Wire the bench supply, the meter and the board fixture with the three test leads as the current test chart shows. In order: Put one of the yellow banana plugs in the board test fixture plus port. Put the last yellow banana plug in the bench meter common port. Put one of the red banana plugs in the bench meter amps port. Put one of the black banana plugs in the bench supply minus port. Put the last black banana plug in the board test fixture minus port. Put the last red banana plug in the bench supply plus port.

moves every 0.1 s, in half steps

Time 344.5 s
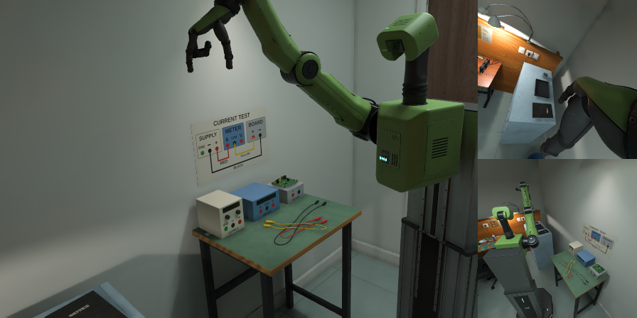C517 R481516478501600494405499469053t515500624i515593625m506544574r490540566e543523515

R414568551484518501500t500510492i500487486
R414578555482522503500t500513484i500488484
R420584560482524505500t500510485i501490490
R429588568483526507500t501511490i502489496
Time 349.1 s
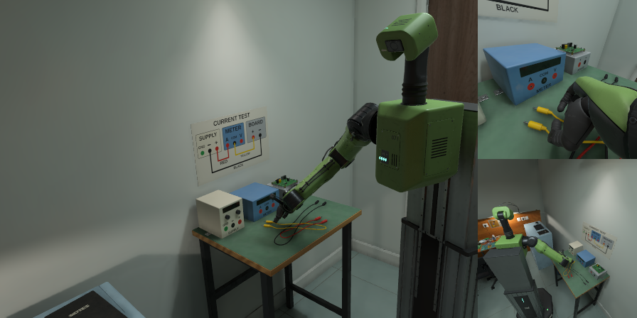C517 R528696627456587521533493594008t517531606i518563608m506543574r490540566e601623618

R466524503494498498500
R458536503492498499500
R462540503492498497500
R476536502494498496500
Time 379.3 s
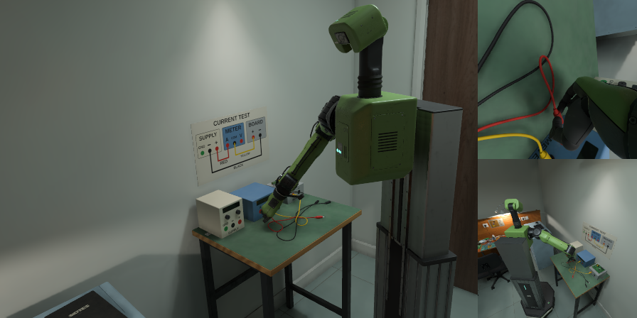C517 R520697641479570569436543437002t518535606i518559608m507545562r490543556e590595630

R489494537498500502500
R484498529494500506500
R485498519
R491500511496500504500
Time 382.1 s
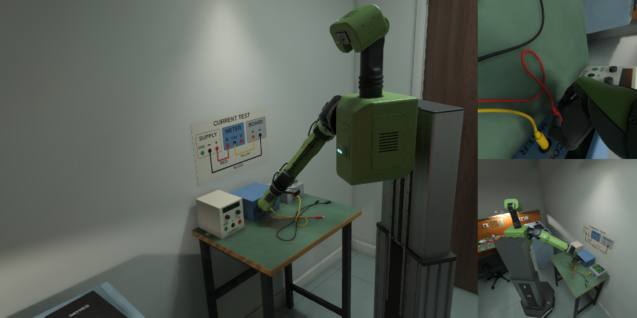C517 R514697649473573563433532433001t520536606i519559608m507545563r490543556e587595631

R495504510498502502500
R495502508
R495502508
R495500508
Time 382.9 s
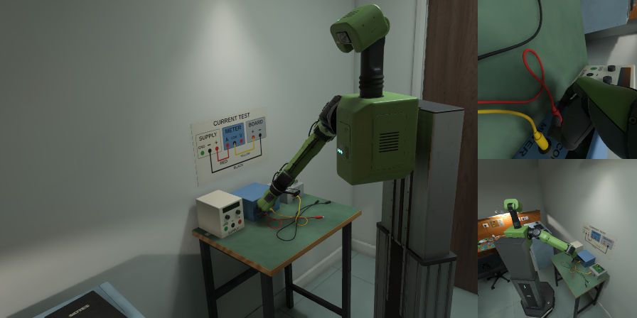C517 R514697649472573562432530433001t521536606i519559608m507545563r490543556e587596630

R491500517
hold
hold
R497498512502502498500
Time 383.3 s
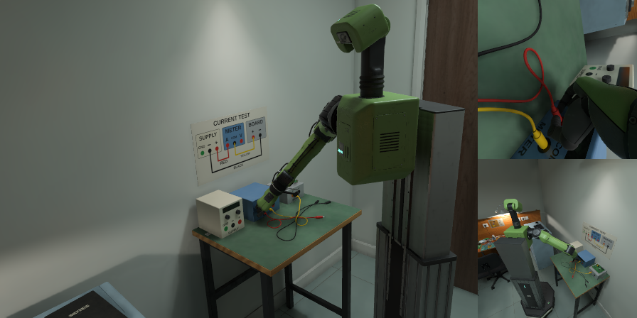C517 R513697650471573562432530433001t521536606i519559608m507545563r490543556e587597630

R497496512502502496500
R497496514
R497498514
R497500514498502500500
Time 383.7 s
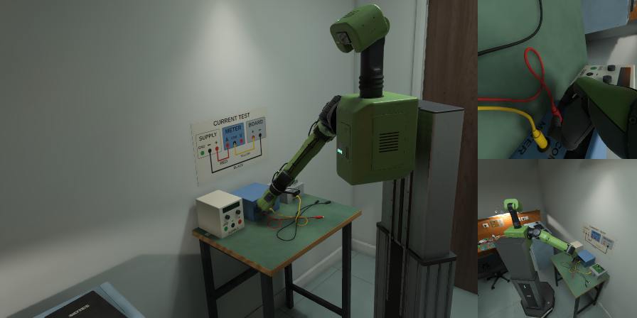C517 R513696650471573562433531433001t521536606i519559608m507545563r490543555e587596630

R497502514496502502500
R495502512
R493502513
R493500513
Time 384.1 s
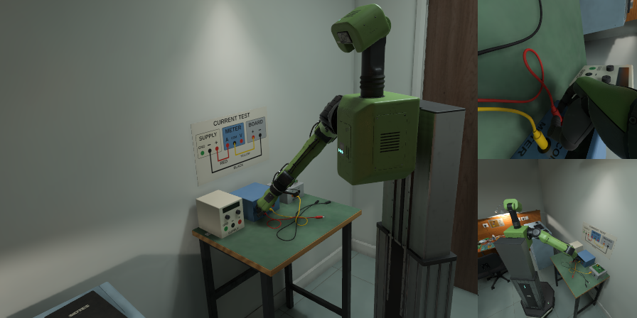C517 R513697650470573562432529432002t521535606i519558608m507545563r490543555e587598630

R493498513
R491496513
R491494513500502496500
R493496515
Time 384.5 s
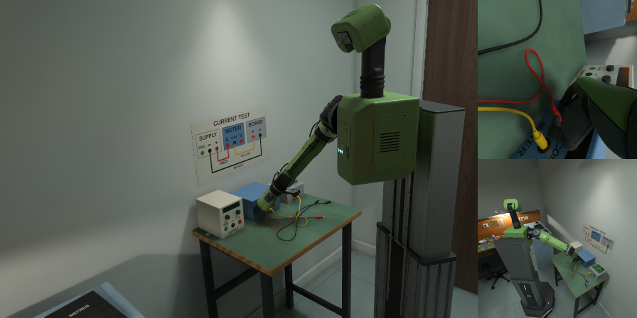C517 R513697650470573562432530432001t521535606i519558608m507545563r490543555e587597630

R493498517498504498500
hold
hold
R496498506500502494500t500517490i503484490
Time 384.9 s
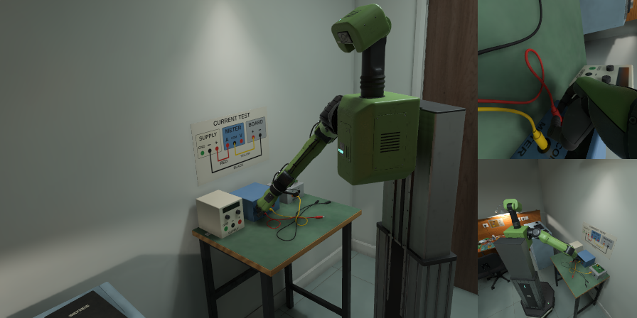C517 R513697650470572562432529433002t521535606i519558608m507545563r490543555e587598630

R502498498503502492500t500506497i501494497
Rt500499500i500501500
R502498498t500498500i500502500
Rt500497500i499504500
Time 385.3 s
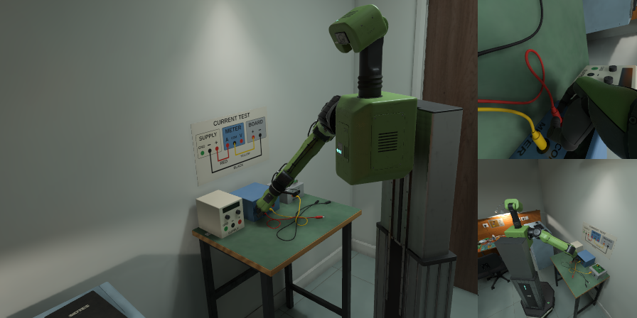C517 R513697649472572563433532433004t520533606i519559608m507545563r490543555e587596630

Rt501497501i500504500
R502498500500502498500t500498500
R502496498r500500499
R505488490500502494500
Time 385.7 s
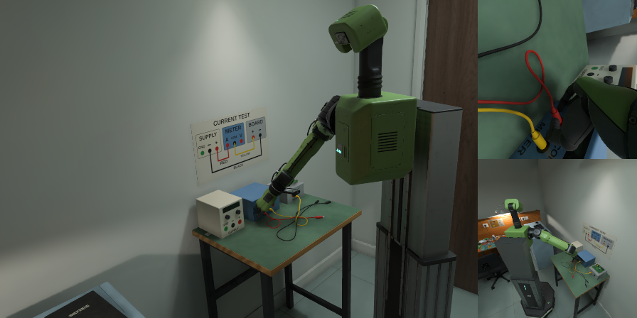C517 R514696649474573563433533434008t521531606i519563608m507545563r490543555e586595631

R508480479499504488500
R508478475501516488500t499500500m500499504r500498504
R510478477506532494500t498500500i499501500m500498507r500497506
R517476481508548497500m500498507r500497507
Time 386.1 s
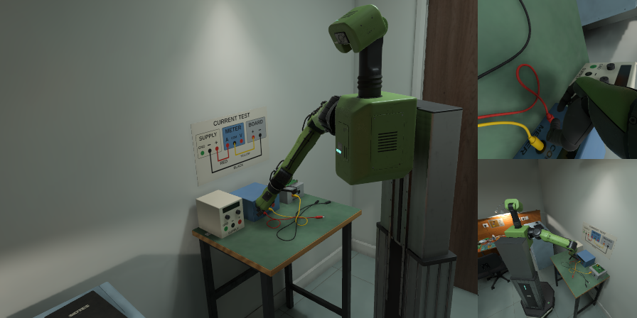C517 R516692645488573568425539446008t519531606i518563608m507543569r490541560e582588633

R525474484508558503500t498500500i499500500m500500506r500499506
R533472489509562507500r500500505
R544474495511564511500m500501503
R552476498511564511500
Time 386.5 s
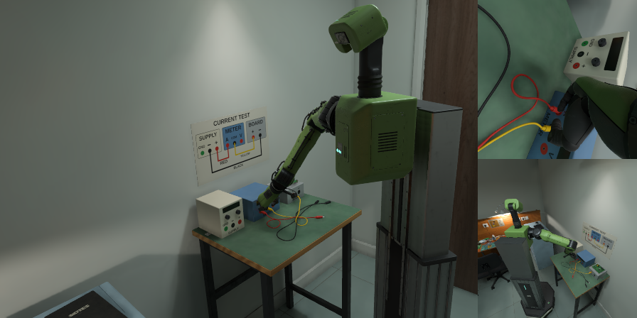C517 R524686643516568571408536486008t518531606i518563608m507544574r490540565e581586634

R560478499511562513500
R568480501511562515500
R570482503513562517500
R572482502514562519500
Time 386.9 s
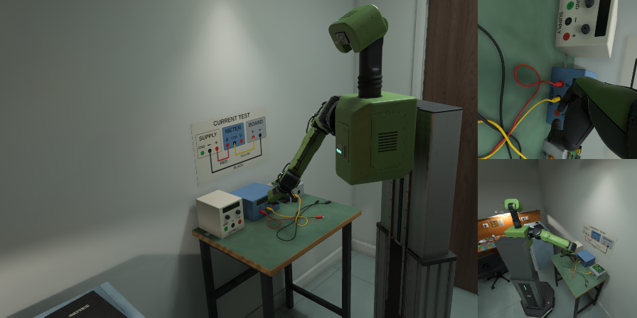C517 R539682643538566564408524530008t518531606i518563608m507544574r490540566e585589633

R576482502515560519500
R578484502517558519500
R580486500518558521500
R580486498520558521500
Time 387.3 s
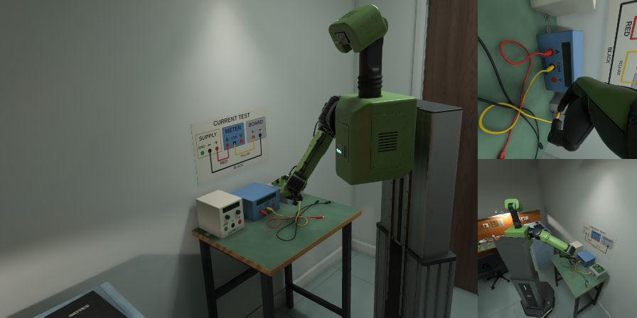C517 R556679643553566553426506567008t518531606i518563608m507544574r490540566e592593631

R580486498522556520500
R576490496522552520500
R570492497521546518500
R558494496519538515500
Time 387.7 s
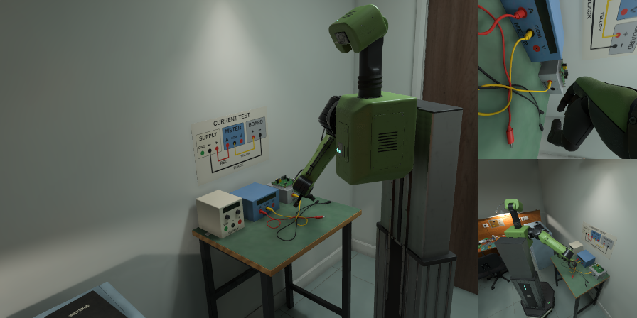C517 R571677641560567543455485588008t518531606i518563608m507544574r490540566e600598627

R546494496517530511500
R534496495513522507500
R526498496510516505500
R514498499
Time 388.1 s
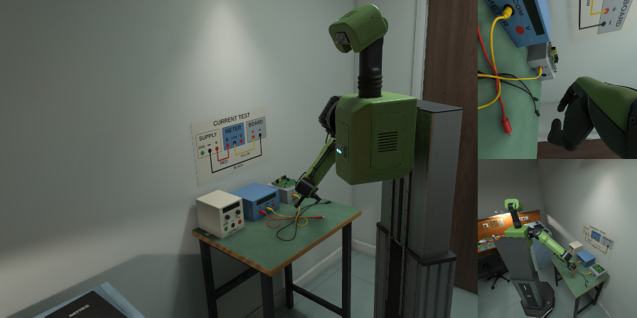C517 R578677640563567539470475592008t518531606i518563608m507544574r490540566e604601625

R504498500502504502500
hold
R500500500500500500500
hold
R500492500e500490500
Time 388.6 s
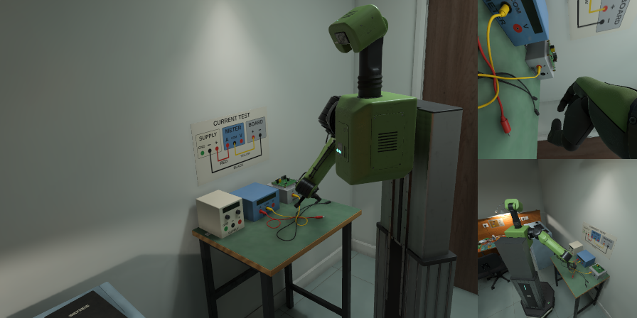C517 R578677640563567539470474592008t518531606i518563608m507544574r490540566e605601624

R500476500e500476500
R500458500e500460500
R500446500e498450502
R500440500e496446504
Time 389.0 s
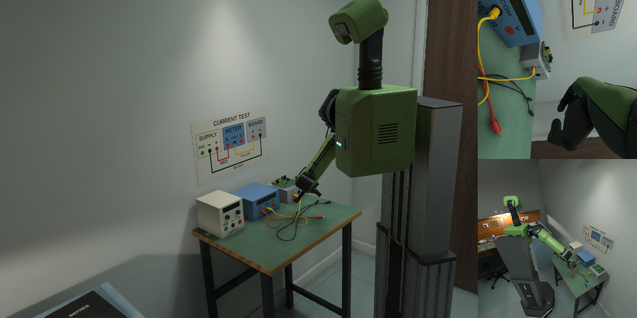C517 R578669640563567539470474592008t518531606i518563608m507544574r490540566e604594625

R500444500e498448502
R500450500e500452500
R500452500e500454500
R500456502e500456500
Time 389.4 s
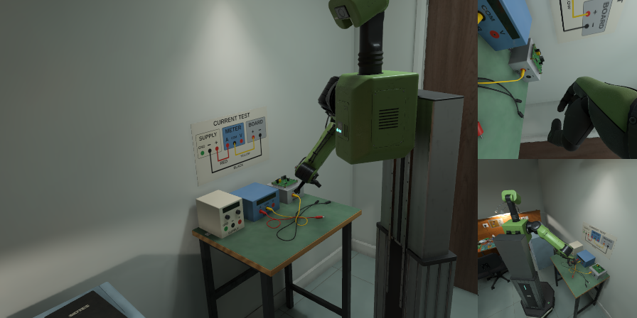C517 R578659640563567540469474592008t518531606i518563608m507544574r490540566e604583625

R500466502e502464496
hold
hold
hold
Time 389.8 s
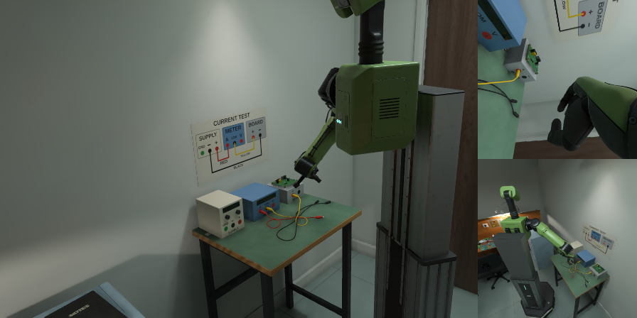C517 R578654640563567539470475592008t518531606i518563608m507544574r490540566e605578624

hold
hold
R502516504494498502500
R505536510488496505500
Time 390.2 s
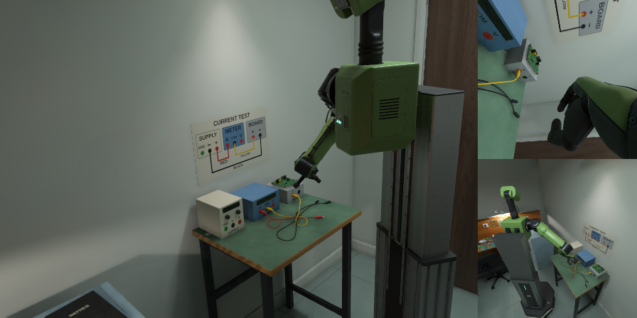C517 R578656641562568539470476592008t518531606i518563608m507544574r490540566e605578624

R505560516484498505500
R501576516482502505500
R497592508482510503500
R492600501484518499500
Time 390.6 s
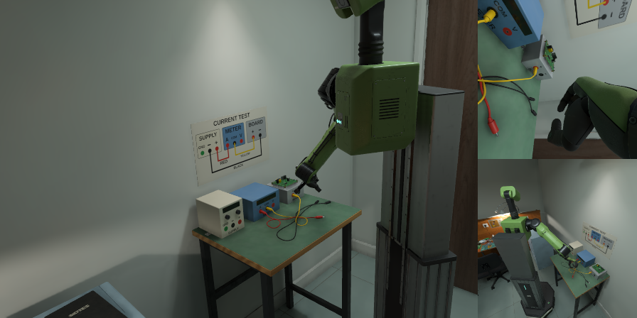C517 R579671643561574529472486595008t518531606i518563608m507544574r490540566e607585620

R491596493488522497500
R491584491490522495500
R495568492492520495500
R500556496494518494500
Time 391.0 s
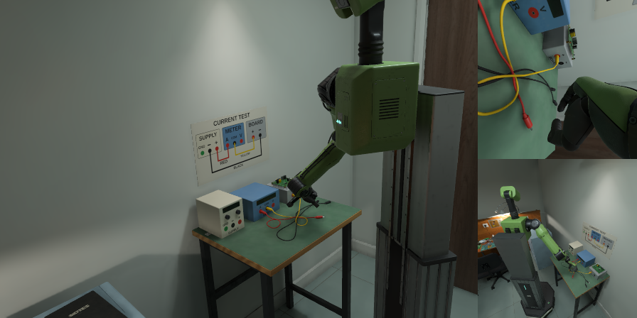C517 R578689641567573513487494599008t518531606i518563608m507544574r490540566e602602608

R502542498496514496500
R504530498498510496500
R502514500
hold
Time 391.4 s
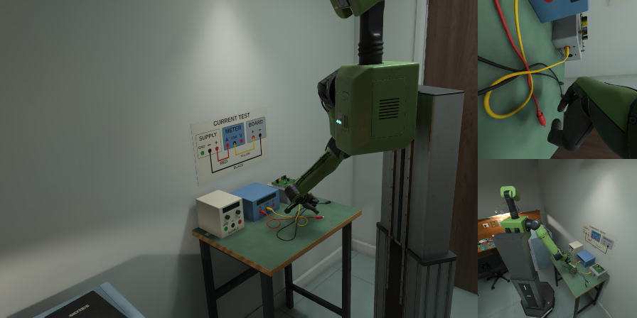C517 R578695641570571506495497600008t518531606i518563608m507544574r490540566e597608604

hold
hold
R504514502498502502500
R508530501496502502500
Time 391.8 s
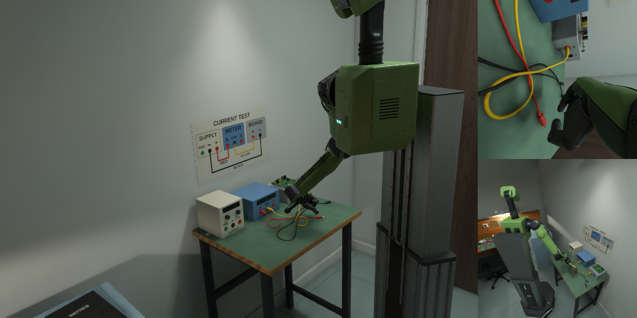C517 R578696641569572506495497600008t518531606i518563608m507544574r490540566e597608604

R512538501494504502500
R510538501494504502500
R508532499494502502500
R506522500496502502500
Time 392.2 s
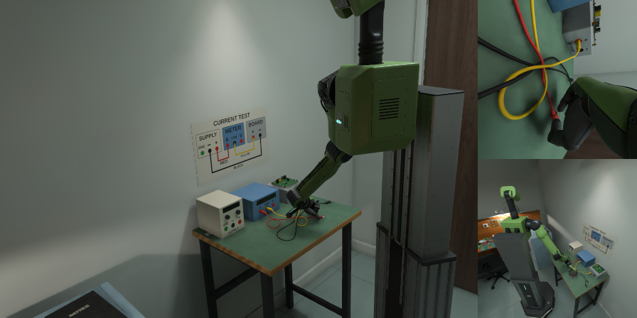C517 R580704641569573501497501600008t518531606i518563608m507544574r490540566e594611600

R504512500
hold
hold
Rt500504500i500496500
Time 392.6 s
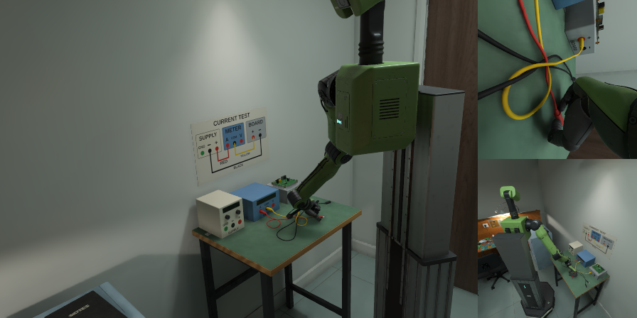C517 R581705641568573501498501600008t518531606i518563608m507544574r490540566e593612600

R502500500
Rt500504500i501495500
Ri501495500
Rt500499500i500498500
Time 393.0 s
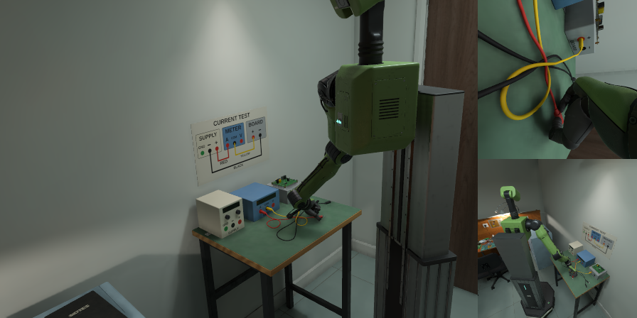C517 R581705641568573501498501600002t518535606i518560608m507544574r490540566e594612600

R500498496t500500499i500497499m500500499
R496486496502498500500t501505497i501494497m500500497r500500497
R492470499502496498500t501507496i501493496
R486458499497484492500t501503498i501497498m500500497r500500497
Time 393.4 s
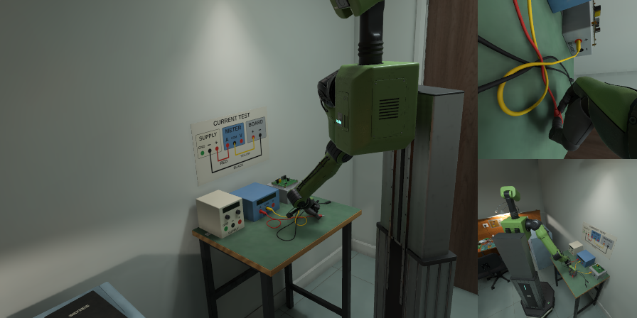C517 R580703641568573502496500600002t518534605i518558607m507544572r490540563e595610601

R480454496489470487500t500504499i501496499m500500497r500500497
R465450491481456483500m500500497
R449450486475448482500m500500497r500500497
R432456479473444482500i500495498m500500497r500501497
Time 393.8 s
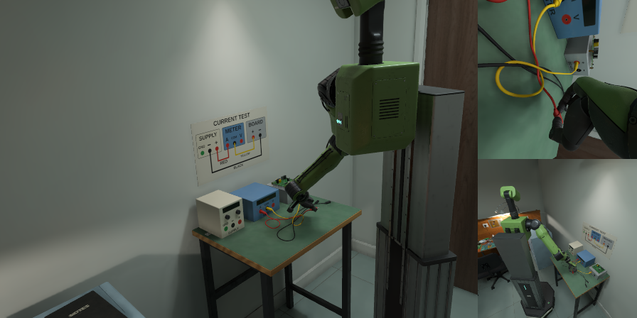C517 R573692640573567514469514594002t518535606i519558608m507544568r490540560e600604607

R422462472473442482500t501506498i501494497m500500497
R411470467473442482500t501505498i501495497m500500497r500501498
R403474463475442484500m500500497r500501498
R397480460475440484500m500501498
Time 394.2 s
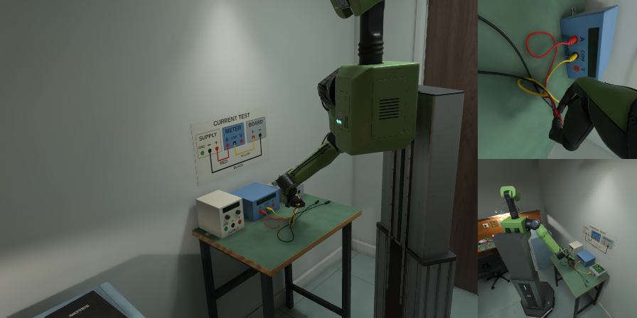C517 R556685635571562533437535570002t518535606i519558608m507544564r490542557e597603609

R392484458477440486500r500501499
R388488454479438486500t500506497i501494497
R386490453481438485500t500507496i501493496
R388494452483436487500t501508496i502492496
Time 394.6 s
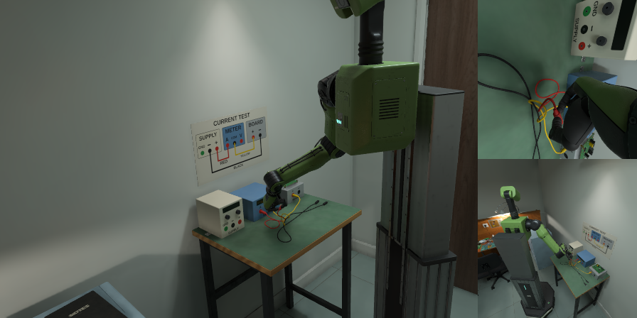C517 R532682627559561552420551531002t518535606i518558608m507545563r490543556e589608606

R390498452487436487500t501509496i502491495
R394500454491436489500t501510495i501490494
R398502456493434488500
R405504461497434488500t502511494i502490494
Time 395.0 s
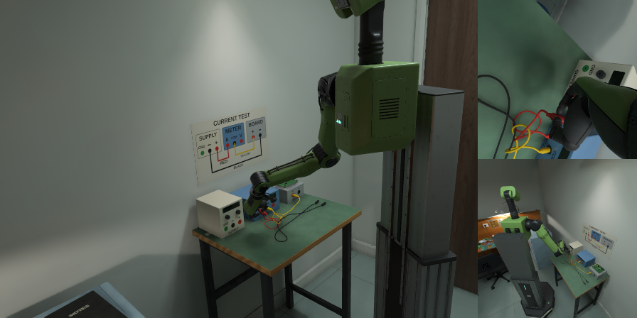C517 R509682618536562570420559489002t517535607i518558608m507545563r490543556e579615598

R415508466501434488500
R430512477505438490500
R447516488507446489500
R466518499509454491500
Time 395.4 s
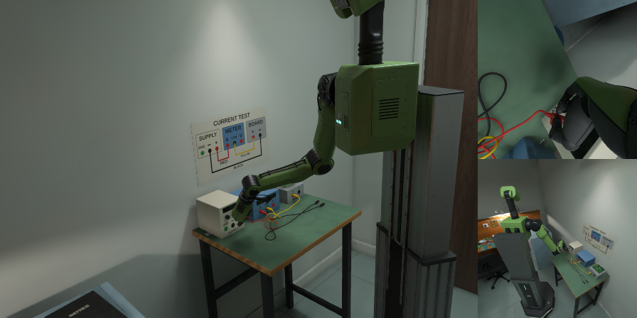C517 R493684614508557581437566460002t518535606i519558608m507545563r490543556e571618591

R482518505510462493500
R495514510508472495500
R499512510506482496500t501508496i501493496
R500506506504490498500t501505498i500495498
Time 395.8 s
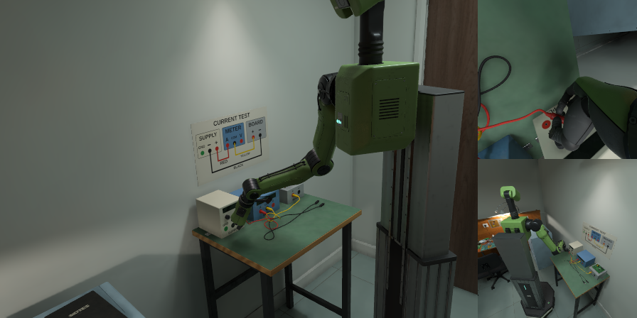C517 R490687616493553585449571451002t518535606i519558608m507545563r490543556e571619590

hold
hold
hold
hold
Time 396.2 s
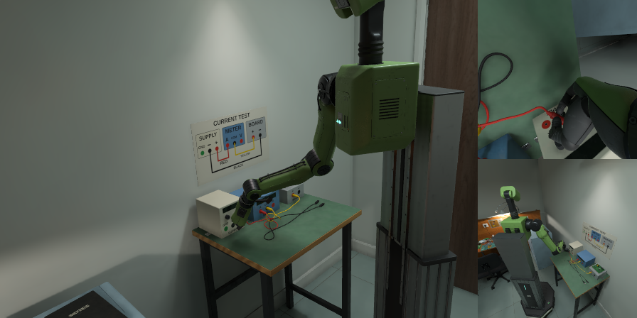C517 R490687616491552585450572451002t518535607i518558609m507545563r490543556e571618590

hold
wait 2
R500500500
hold
R500502500500500498500
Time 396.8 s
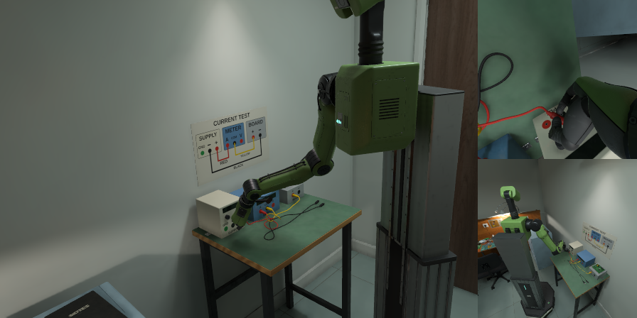C517 R490687616492552585450572451002t518535607i518558609m507545563r490543556e571618590

R505516508501506490500
R511534517500514480500
R514542523501512484500
R514540523499506492500i501495496
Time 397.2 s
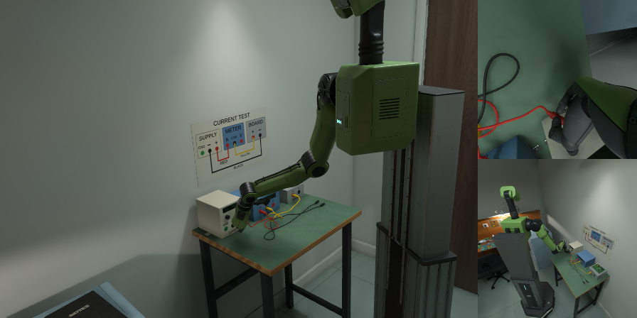C517 R492693619502552585454577455002t518535607i518558609m507545563r490543556e566619588

R509528517t500505498
R503512510500500500500i501495497
R496504506
R492500507
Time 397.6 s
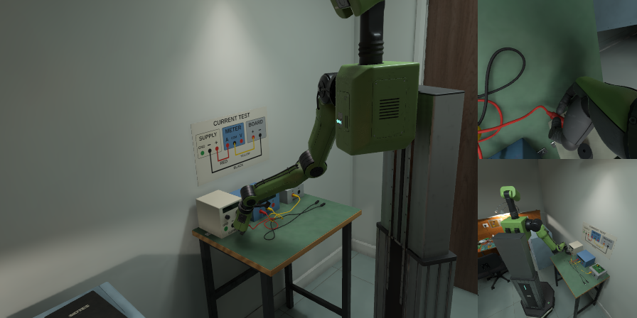C517 R493697622503552585455577455002t518534607i519558608m507545563r490543556e564619588

R490500507500500498500
R492498505
R494500504500500498500
R496500504
